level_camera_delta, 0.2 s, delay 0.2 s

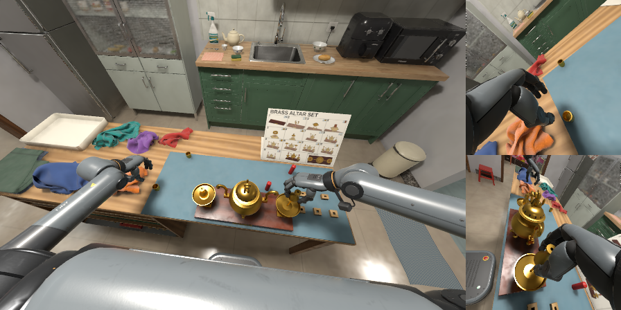R 232 563 229, -13 98 -15, -79 -1 61, 30, tips 17 23 124, 25 68 124, 6 70 124, -14 43 56. L -399 610 360, 0 100 1, -14 1 -99, 46, tips 17 -16 124, 26 -78 125, 6 -78 125, -13 -40 67. Base. Camera 772, 0 80 60, 100 0 0

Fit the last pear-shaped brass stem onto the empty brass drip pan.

R500505499500500499485t501515497i500494499m500492497r500500500 L500500500500500500499t500500500i500500500m500500500r500500499
